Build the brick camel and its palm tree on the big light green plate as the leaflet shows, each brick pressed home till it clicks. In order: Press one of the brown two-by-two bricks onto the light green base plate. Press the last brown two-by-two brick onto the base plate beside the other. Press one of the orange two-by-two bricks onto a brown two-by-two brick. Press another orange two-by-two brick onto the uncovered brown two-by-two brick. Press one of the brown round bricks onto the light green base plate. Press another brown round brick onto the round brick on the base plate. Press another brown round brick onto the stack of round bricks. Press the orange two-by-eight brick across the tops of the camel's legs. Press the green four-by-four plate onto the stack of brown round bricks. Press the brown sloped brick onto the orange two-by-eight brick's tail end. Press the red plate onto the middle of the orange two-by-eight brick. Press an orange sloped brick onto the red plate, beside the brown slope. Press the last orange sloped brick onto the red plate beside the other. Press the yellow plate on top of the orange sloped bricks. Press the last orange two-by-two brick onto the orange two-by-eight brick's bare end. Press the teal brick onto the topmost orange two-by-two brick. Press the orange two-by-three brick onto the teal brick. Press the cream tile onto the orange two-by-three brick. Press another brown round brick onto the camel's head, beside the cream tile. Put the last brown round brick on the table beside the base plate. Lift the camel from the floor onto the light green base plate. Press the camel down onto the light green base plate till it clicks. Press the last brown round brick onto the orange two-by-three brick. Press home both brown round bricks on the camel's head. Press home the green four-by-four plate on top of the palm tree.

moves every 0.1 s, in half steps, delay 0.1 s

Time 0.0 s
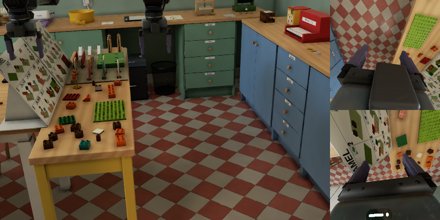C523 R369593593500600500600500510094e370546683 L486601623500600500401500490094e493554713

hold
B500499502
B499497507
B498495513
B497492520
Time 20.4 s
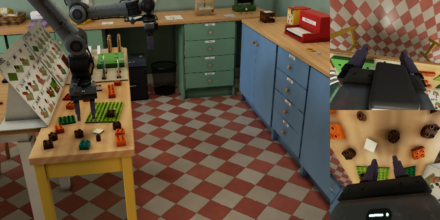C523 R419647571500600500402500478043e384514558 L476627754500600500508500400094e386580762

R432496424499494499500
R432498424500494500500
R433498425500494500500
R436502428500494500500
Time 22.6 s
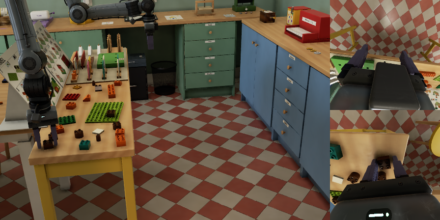C523 R392656541500600500405500469043e379513558 L476627754500600500508500400094e386580762

hold
hold
hold
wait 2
R500486500
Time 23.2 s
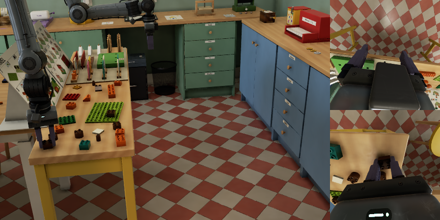C523 R392656541500600500405500469031e379513558 L476627754500600500508500400094e386580762

R504470504
R514454517500502500500
R526444537
R540452559500504500500
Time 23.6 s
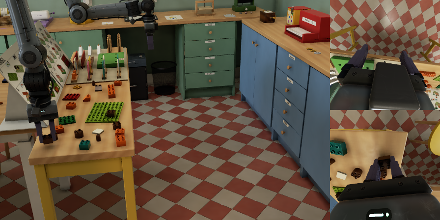C523 R393650542500600500405500470031e379507557 L476627754500600500508500400094e386580762

R550466575500506500500
R556478583500506500500
R557486582500506500500
R557492582501506501500
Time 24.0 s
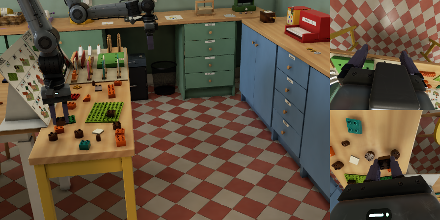C523 R405641560500600500403500474031e380500557 L476627754500600500508500400094e386580762

R557496585501506501500
R557500585500506500500
R557504585500506500500
R557506585500504500500
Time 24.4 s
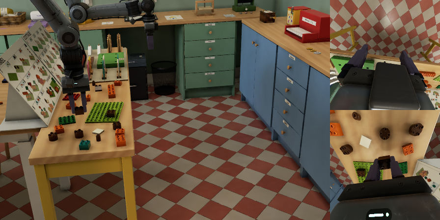C523 R418640579500600500402500479031e383509558 L476627754500600500508500400094e386580762

R558506583500504500500
R558508583500506500500e534562520
R556510583500506500500
R557514582500506500500
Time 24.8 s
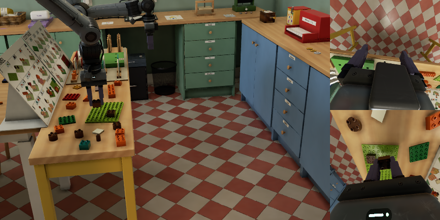C523 R429642595500600500402500482031e387520560 L476627754500600500508500400094e386580762

R554522579500506500500
R547530572500506500500
R538538558
R523538534
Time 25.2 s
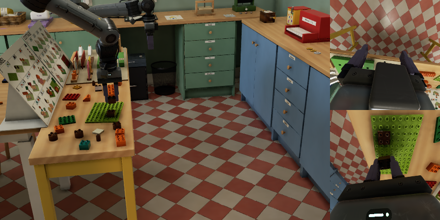C523 R441646613500600500401500487031e397535569 L476627754500600500508500400094e386580762

R509530511
R500516500
R499504499500502500500
hold
